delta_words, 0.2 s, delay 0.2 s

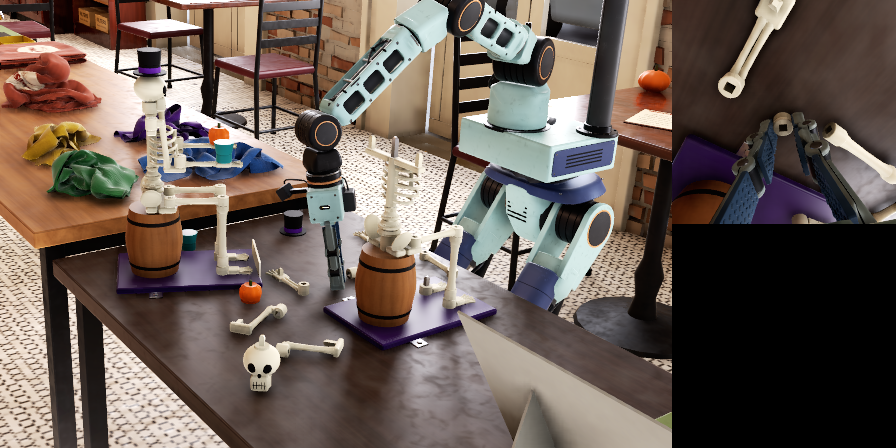R 34 715 1603, 16 99 -2, 8 0 100, 21. Base. Camera 741, 2 36 93, 100 -4 0

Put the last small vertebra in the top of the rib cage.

R right 1 up 11 close 21 B500500500
